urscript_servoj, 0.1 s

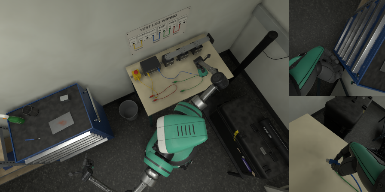R joints 41 121 -79 94 -78 77 0, 98 -694 64, 10 -29 -95, -91 36 -21, 1, tips 17 36 124, 16 58 125, 7 45 63, -10 43 56, -22 42 51. L joints 12 72 11 96 82 -80 125, 519 457 194, 64 -63 -45, 6 -54 84, 13, tips 15 -27 124, 15 -67 125, 6 -43 74, -10 -40 66, -22 -39 60. Torso joints 275. Base. Camera 75 167 1620, 22 -23 -95, -84 -54 -6
servoj([0.7239, 2.1143, -1.3766, 1.6331, -1.3667, 1.3482, 0.0034]) # right
rq_move(254) # right
set_thumb([0.017, 0.036, 0.124]) # right
set_index([0.016, 0.058, 0.125]) # right
set_middle([0.007, 0.045, 0.063]) # right
set_ring([-0.010, 0.043, 0.056]) # right
set_little([-0.022, 0.042, 0.051]) # right
servoj([0.2124, 1.2624, 0.1904, 1.6787, 1.4369, -1.3974, 2.1886]) # left
rq_move(221) # left
set_thumb([0.015, -0.027, 0.124]) # left
set_index([0.015, -0.067, 0.125]) # left
set_middle([0.006, -0.043, 0.074]) # left
set_ring([-0.010, -0.040, 0.066]) # left
set_little([-0.022, -0.039, 0.060]) # left
set_torso([0.275])
set_base([0.000, 0.000, 0.0000])

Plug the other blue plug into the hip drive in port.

servoj([0.7872, 2.1617, -1.3967, 1.7056, -1.3366, 1.2443, -0.0765]) # right
rq_move(255) # right
set_thumb([0.019, 0.053, 0.117]) # right
set_index([0.019, 0.040, 0.118]) # right
set_little([-0.021, 0.041, 0.051]) # right
set_index([0.015, -0.066, 0.125]) # left
set_middle([0.006, -0.044, 0.074]) # left
set_little([-0.021, -0.039, 0.060]) # left
